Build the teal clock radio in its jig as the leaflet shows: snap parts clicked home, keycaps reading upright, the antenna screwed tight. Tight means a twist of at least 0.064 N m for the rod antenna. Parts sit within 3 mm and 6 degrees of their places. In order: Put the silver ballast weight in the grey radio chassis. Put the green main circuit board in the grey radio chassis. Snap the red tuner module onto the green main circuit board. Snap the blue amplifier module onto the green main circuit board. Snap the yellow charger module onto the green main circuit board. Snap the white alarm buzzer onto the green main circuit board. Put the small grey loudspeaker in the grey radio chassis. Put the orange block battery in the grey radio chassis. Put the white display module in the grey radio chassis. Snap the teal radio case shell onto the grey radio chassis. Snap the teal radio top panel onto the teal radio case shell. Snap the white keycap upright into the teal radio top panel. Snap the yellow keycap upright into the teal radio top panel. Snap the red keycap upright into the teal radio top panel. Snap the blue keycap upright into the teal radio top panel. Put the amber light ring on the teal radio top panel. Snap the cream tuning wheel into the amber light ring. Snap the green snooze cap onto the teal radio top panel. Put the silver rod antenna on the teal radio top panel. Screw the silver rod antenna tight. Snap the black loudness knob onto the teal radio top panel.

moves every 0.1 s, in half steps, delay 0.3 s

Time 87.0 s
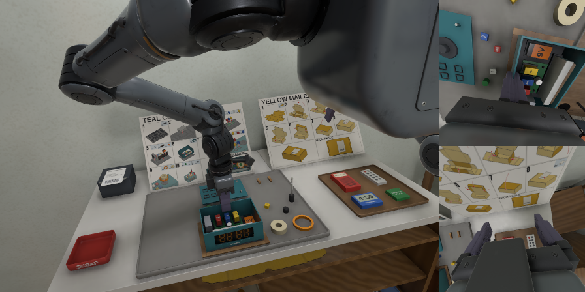C525 R609590480493591542599500517094e622575374 L495626408501600500517500401002e438517381

L499480502502500501540
L501454498499500502540
L504434482499500502540
L507424468500500500540
L508458451
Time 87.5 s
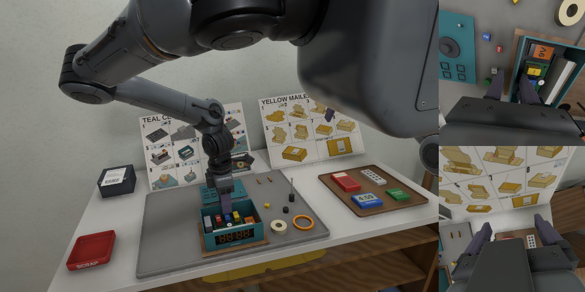C525 R609590480493591542599500517094e622575374 L495624409500600501517501401042e438516381

L510508438
L512538448
L506542474500502500500
L499528493
hold
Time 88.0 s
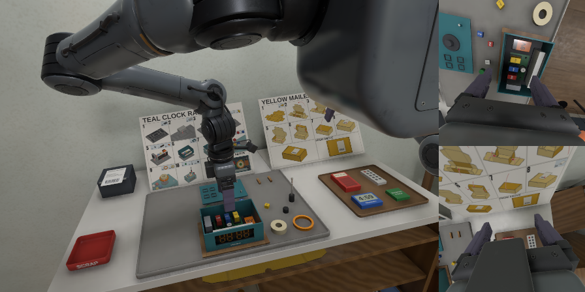C525 R609590480493591542599500517094e622575374 L497613399500600500517500401089e434512377

L500506500
L502512501
L502518501
L500520500
L500518500
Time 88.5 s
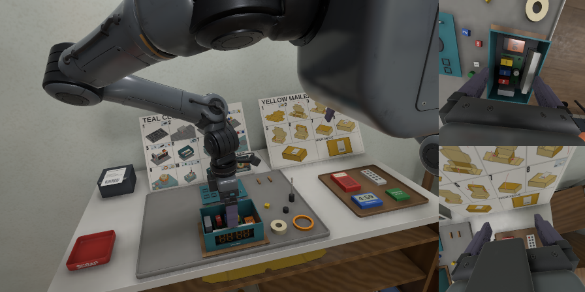C525 R609590480493591542599500517094e622575374 L497620395500600500516500401094e434515376

hold
hold
L500492500
L499470506500500500460e497480505
L497464539500500500460e502472519
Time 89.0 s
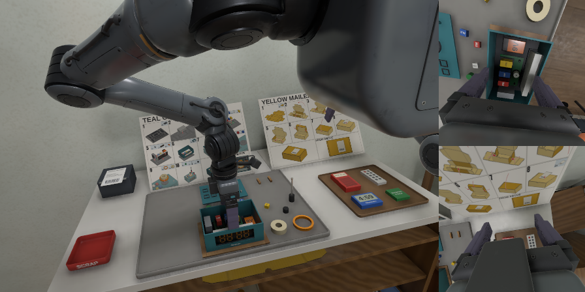C525 R609590480493591542599500517094e622575374 L498621395500600500516500401094e435516376

L495474575500500500460
L499490595
L498502597
L497512594500500500460
L497516594500500500464
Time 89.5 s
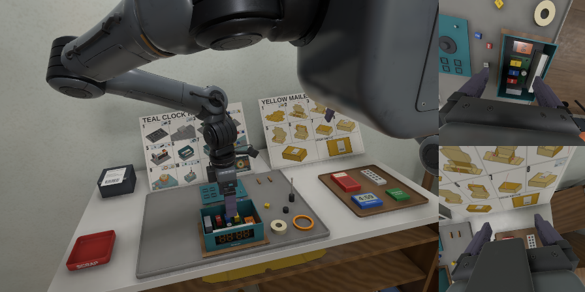C525 R609590480493591542599500517094e622576374 L497616404500600500516500401094e436512380

L497520594
L496526591
L498532583
L499536572
L498538550
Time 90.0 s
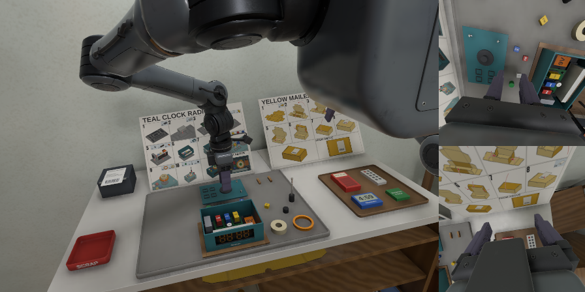C525 R609590480493591542599500517094e622575374 L496619430500600500516500401034e445513391

L499532526
L500518509
L499506502
hold
hold
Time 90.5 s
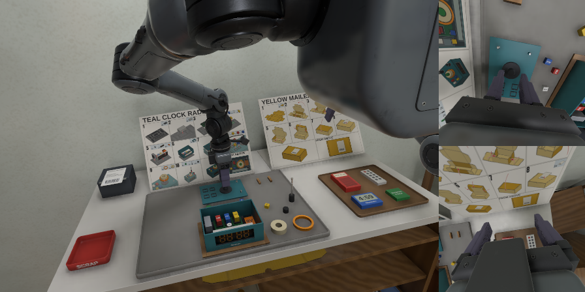C525 R609590480493591542599500517094e622575374 L496628446500600500516500401034e456518399

L502514501
L503526499
L504526497
L500518500
L499510502
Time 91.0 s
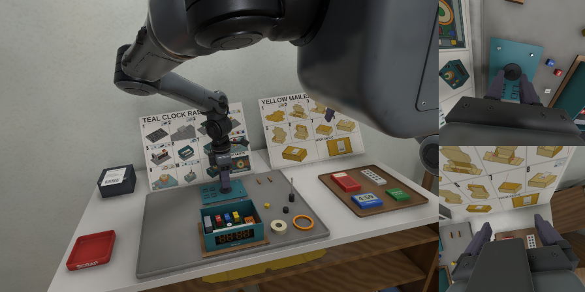C525 R609590480493591542599500517094e622575374 L495630447500600500516500401034e457519399

L500502500
hold
L500500500500500500466
hold
L500500500
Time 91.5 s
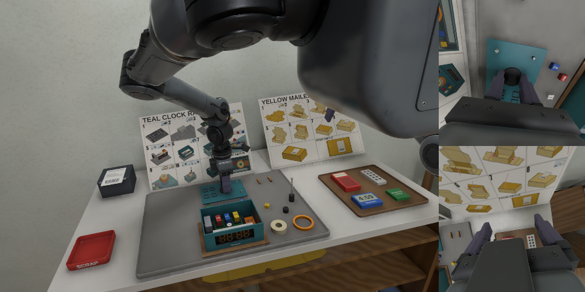C525 R609590480493591542599500517094e622575374 L496634446500600500516500401034e458522400

hold
hold
hold
L500496500
L500474496
L501450489
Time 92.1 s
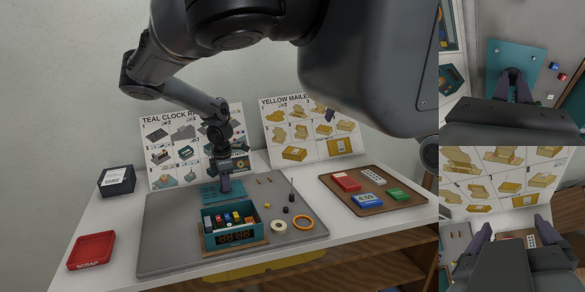C525 R609590480493591542599500517094e622575374 L496634446500600500516500401018e458522399

L500434471
L504430449
L508440428e454464471
L508454418
L507468410
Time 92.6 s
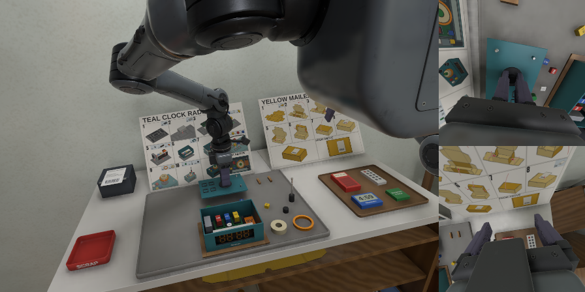C525 R609590480493591542599500517094e622575374 L496625443500600500516500401017e453517397

L508478404
L509488402
L508496404500498500500
L508504409
L507510415
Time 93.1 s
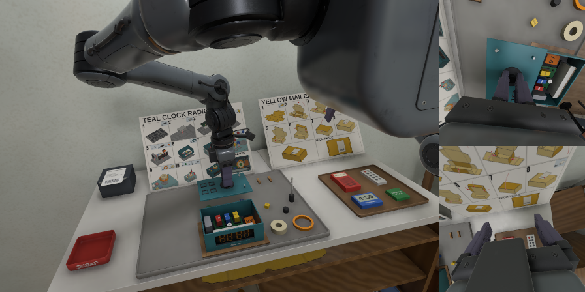C525 R609590480493591542599500517094e622575374 L498613421500600500516500401017e441511388

L506516436
L504518460
L502512481
hold
hold
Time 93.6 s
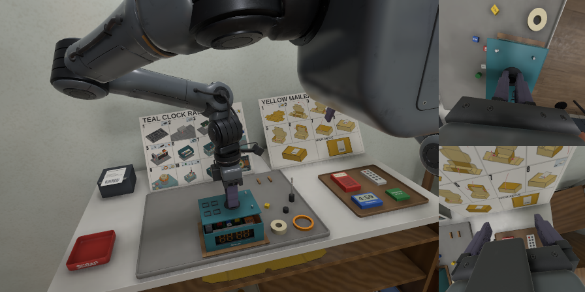C525 R609590480493591541599500517094e622575374 L500614397500600501517501401017e436514379

hold
L499502502
L501506503500502500500
L502510501
L502510501
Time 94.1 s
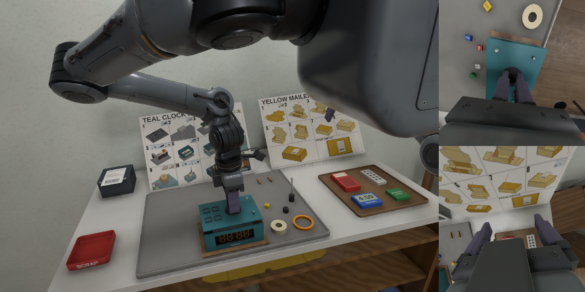C525 R609590480493591542599500517094e622575374 L501616395500600500517500401017e436515378

L499510502e507500508
L499510502
L499510502
L500514500500500500500
L500518500
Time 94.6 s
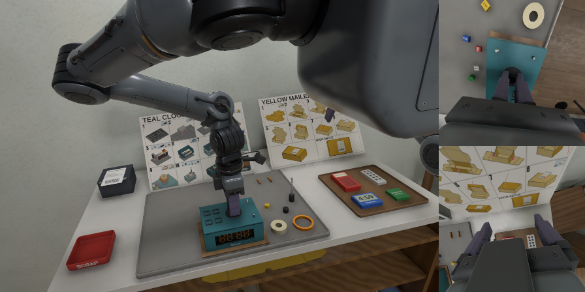C525 R609590480493591542599500517094e622575374 L501619395500600500516500401017e437516379

hold
hold
L499510502
L499504502500500500510
L499504502500500500507
hold
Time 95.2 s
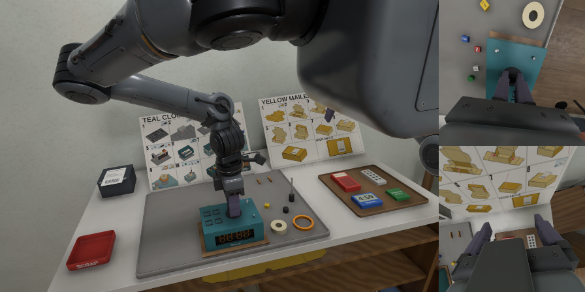C525 R609590480493591542599500517094e622575374 L501619395500600500515500401017e437516379

hold
hold
hold
L500498500
L500478500500496500500
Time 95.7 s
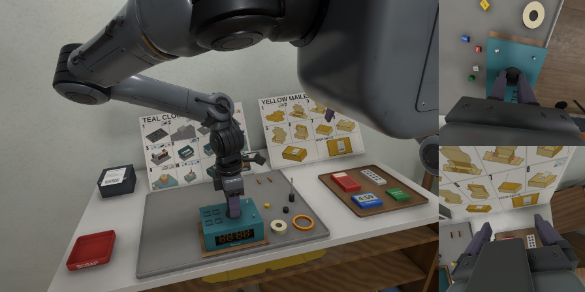C525 R609590480493591542599500517094e622576374 L501619395500600500515500401027e437516379

L498452504500490500500
L493434514500474500500
L491430524500454500500
L487454532499436502500
L485484535499426502500
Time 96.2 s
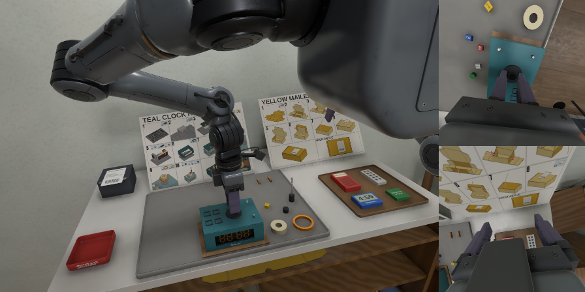C525 R609590480493591542599500517094e622576374 L501614396500600500519500402024e436513379

L485510537500424500500
L485524537500424500500e503504504
L485534537500424500500
L486542538500426500500
L485554535500424500500
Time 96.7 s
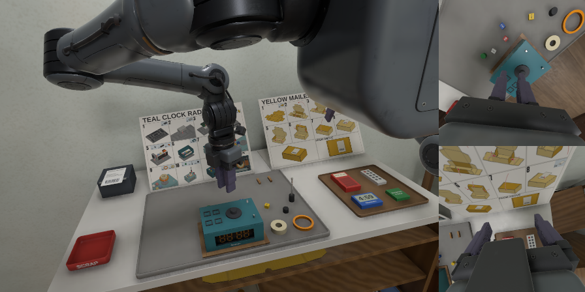C525 R609590480493591542599500517094e622576374 L497605404500600500571500429024e434509379

L485560537502424501500
L485568535502430501500
L488570530500438500500
L491560520500458500500
L495544511502478501500
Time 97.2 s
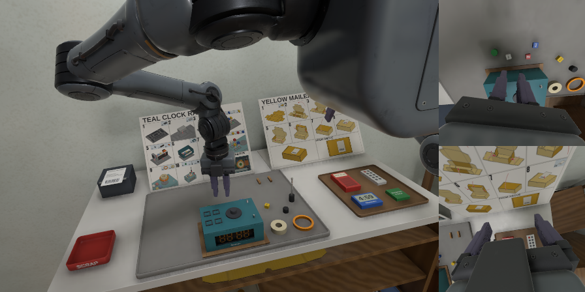C525 R609590480493591542599500517094e622575374 L493618414500600499600500494024e437516380

L498522504
hold
hold
L497512501500498500500
L497522501
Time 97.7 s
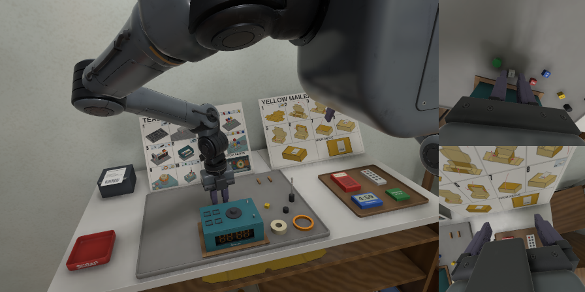C525 R609590480493591542599500517094e622575374 L491632419500600500596500528024e441523381

L498522499500498500500
L500514500501498498476
L500508500
hold
hold
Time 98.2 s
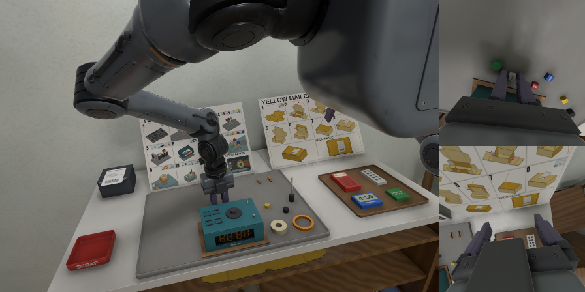C525 R609590480493591542599500517094e622575374 L490635419500600500596500529024e442525381

hold
hold
L500494500500502500500
L499470497500506500500
L496442494500514500500
L493422483499538502500e474450494
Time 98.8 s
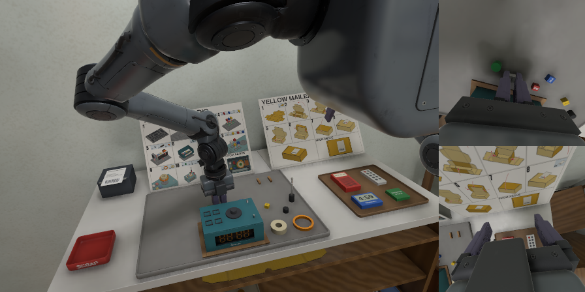C525 R609590480493591542599500517094e622575374 L490636419501600500595500530013e442525381

L489416472499562502500
L486430464500576500500
L485450462498582499500
L486466460497586501500
L487474463500586500500
